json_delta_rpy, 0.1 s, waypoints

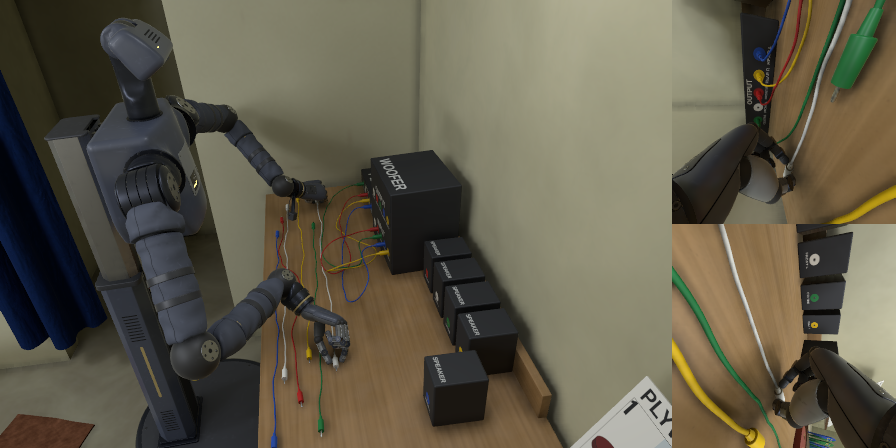R 401 -312 12, -2 -71 -70, 100 -6 4, 7, tips 13 32 124, 15 63 125, 6 44 75, -10 40 66, -21 39 59. L 456 460 12, 8 71 -70, -100 7 -4, 6, tips 13 -32 124, 15 -63 126, 7 -44 75, -10 -40 66, -22 -39 59. Base. Camera 335 -1157 915, 10 84 -53, 98 -16 -7

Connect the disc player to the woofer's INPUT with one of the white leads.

{"right": {"position": {"x": -0.3, "y": -0.5, "z": -2.4}, "rotation": {"roll": 0.1, "pitch": 0.4, "yaw": 0.2}, "thumb": {"thumb_x": 3.0, "thumb_y": 2.2, "thumb_z": 0.1}, "index": {"index_x": 0.5, "index_y": -2.4, "index_z": 0.0}, "middle": {"middle_x": -0.1, "middle_y": -0.8, "middle_z": -0.1}, "ring": {"ring_x": -0.1, "ring_y": 0.2, "ring_z": 0.0}, "little": {"little_x": -0.2, "little_y": 0.0, "little_z": 0.6}}, "left": {"position": {"x": 0.0, "y": 0.4, "z": -1.9}, "rotation": {"roll": -0.1, "pitch": 0.1, "yaw": -0.2}, "grip": 0.05, "thumb": {"thumb_x": 2.1, "thumb_y": -1.9, "thumb_z": 0.1}, "index": {"index_x": 0.3, "index_y": 2.5, "index_z": 0.0}, "middle": {"middle_x": 0.0, "middle_y": 0.1, "middle_z": 0.0}, "ring": {"ring_x": -0.1, "ring_y": -0.2, "ring_z": -0.8}, "little": {"little_x": 0.2, "little_y": -0.1, "little_z": -0.7}}, "base": {"forward": -0.3, "left": 0.0, "turn_left": 0.0}}
